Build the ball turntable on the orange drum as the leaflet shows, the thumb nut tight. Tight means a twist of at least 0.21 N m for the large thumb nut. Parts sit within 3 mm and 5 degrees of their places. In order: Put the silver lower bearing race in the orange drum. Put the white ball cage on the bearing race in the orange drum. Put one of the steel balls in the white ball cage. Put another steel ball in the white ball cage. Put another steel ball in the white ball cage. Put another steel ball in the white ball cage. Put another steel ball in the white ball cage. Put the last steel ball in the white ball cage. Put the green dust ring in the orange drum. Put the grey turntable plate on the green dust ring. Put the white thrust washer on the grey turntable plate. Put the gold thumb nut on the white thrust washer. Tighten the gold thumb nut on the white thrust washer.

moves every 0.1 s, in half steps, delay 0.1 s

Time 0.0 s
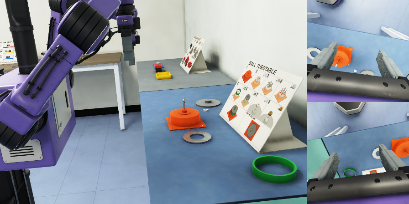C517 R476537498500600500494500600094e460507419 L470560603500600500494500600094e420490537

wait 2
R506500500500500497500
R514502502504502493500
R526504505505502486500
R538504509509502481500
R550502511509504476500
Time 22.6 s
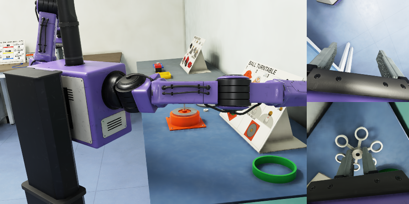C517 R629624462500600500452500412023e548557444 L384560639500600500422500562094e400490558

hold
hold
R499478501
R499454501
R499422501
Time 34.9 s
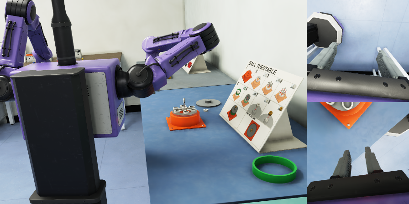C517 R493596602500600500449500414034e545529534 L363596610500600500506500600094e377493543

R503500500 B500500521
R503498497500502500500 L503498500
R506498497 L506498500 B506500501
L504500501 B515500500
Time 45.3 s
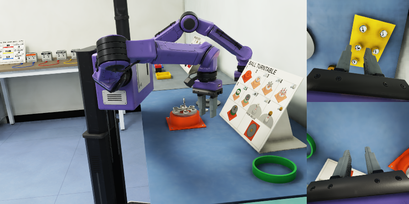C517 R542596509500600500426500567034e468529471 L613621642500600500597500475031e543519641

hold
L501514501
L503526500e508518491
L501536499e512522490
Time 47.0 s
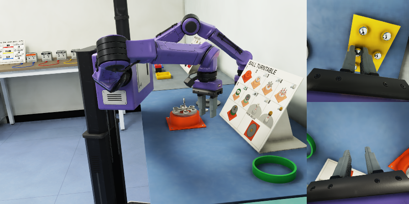C517 R542596509500600500426500567034e468529471 L613626642500600500597500475017e545522640

L497468500
hold
L500494500
hold
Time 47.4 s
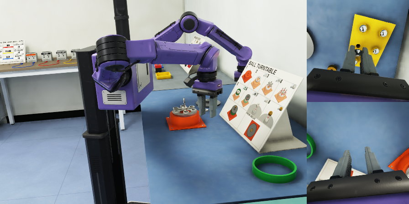C517 R542596509500600500426500567034e468529471 L613621642500600500597500475017e543519640

hold
hold
L496480499500502500500
L491458495500506500500
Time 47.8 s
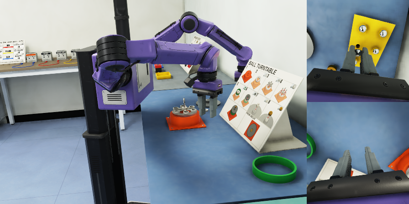C517 R542596509500600500426500567034e468529471 L613621642500600500597500475017e543519640

L477436486500518500500
L461430477500530500500
L448438470501540501500
L443452468501544501500
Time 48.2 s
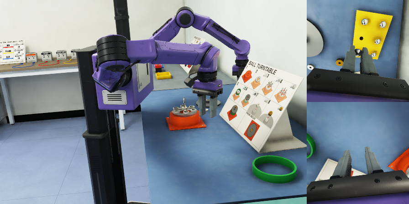C517 R542596509500600500426500567034e468529471 L609611639501600500593499464017e538513640

L441466466501546501500e452458493
L440474465499546501500e453462494
L440480462499546501500e455466496
L438482461499546501500
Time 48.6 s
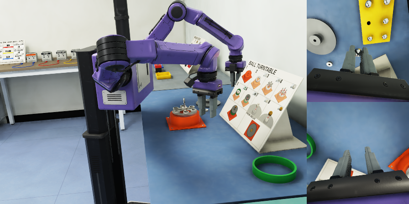C517 R542596509500600500426500567034e468529471 L599605633500600500580500440017e529505639

L438486461501546501500
L438488458501546501500
L439490459500546500500
L439490456499546501500
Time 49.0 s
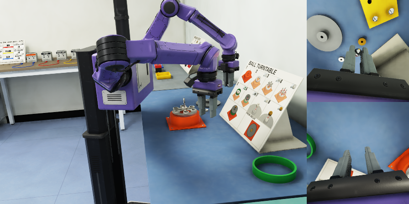C517 R542596509500600500426500567034e468529471 L588602626500600501560500420017e521499639

L439492456499546501500
L439492456500546503500
L441494455500546500500
L442494453500544500500e467486499
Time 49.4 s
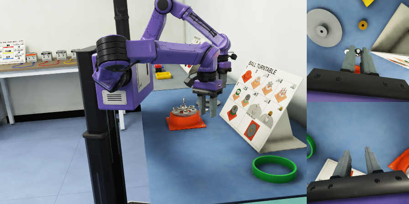C517 R542596509500600500426500567034e468529471 L577601618500600500535500406017e515495640

L442494453500544500500e469488498
L442494453499544501500e472490501
L442494453499546501500
L444496452499546501500
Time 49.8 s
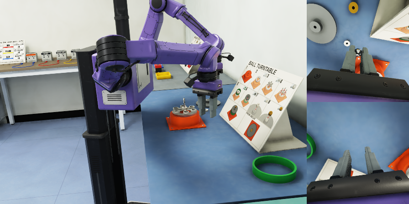C517 R542596508500600500426500567034e468529471 L567600610500600500509500400017e509493640

L445496451500546500500
L445498451500546500500e493494510
L446496449500546500500e506498522
L446498449499546501500e522502532
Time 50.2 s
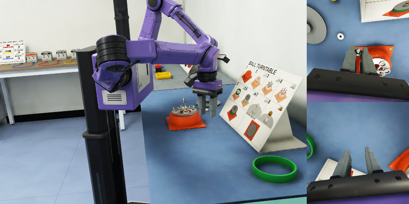C517 R542596508500600500426500567034e468529471 L558599601501600500481500402017e506492641

L448498448500544503500e532506533
L448500448499544501500e539510529
L449500446500544500500e539512517
L449504443500546500500
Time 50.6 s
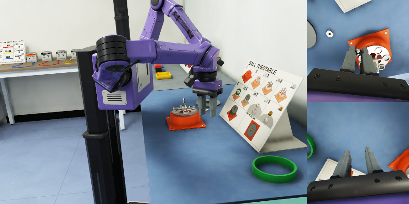C517 R542596509500600500426500567034e468529471 L549599592500600500455500411017e510492646

L447512439500544500500
L447524436499540501500
L458536449499528501500
L474540467499516501500
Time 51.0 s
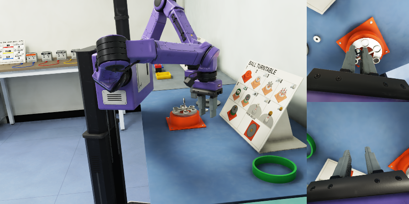C517 R542596509500600500426500567034e468529471 L540602581500600501434501425017e514494643

L490530485
L497516494499502499500
hold
hold
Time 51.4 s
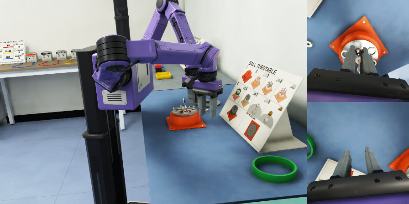C517 R542596508500600500426500567034e468529471 L538606578500600500430500429017e516497638

hold
L500508500
L499520501
L499528501
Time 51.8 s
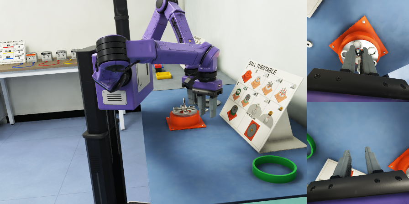C517 R542596508500600500426500567034e468529471 L537607578500600500430500429017e516497638

L499530501
L500526500
L499524501
hold
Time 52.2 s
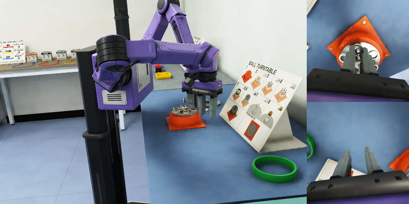C517 R542596508500600500426500567034e468529471 L537612578500600500430500429017e518498635

L501506501499500501514
L500500500499500501509
L500500500
hold
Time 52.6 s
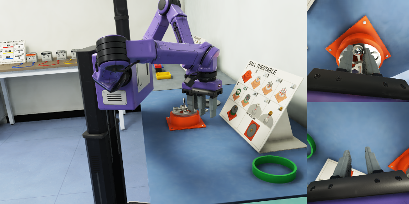C517 R542596508500600500426500567034e468529471 L537614578500600500430500429026e519499635

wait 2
L500480500
L503456503e481484523
L517424514500496500500e474476547
L533406529500488500500e485478571
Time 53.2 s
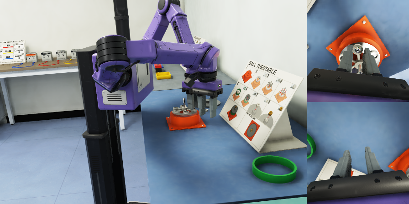C517 R542597508500600500426500567034e468529471 L537611578500600500430499429026e518498636

L556408548500476500500e502486588
L575422566500466500500
L591442578501458501500
L597456584503454500500
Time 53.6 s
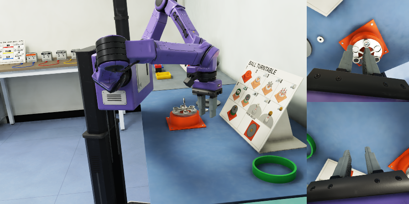C517 R541596508500600500426500567034e467529471 L545595585500600499439499421026e516495650

L597468587503452500500
L597478589503452500505
L599486591501452499500
L600494592501454499500
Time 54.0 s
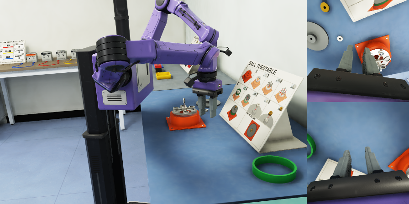C517 R542596508500600500426500567034e468529471 L562589600500600499463499407028e516495659

L600500592501454499500
L599506594501454501500e526516511
L597514592501452501500e531518508
L597520592501452499500
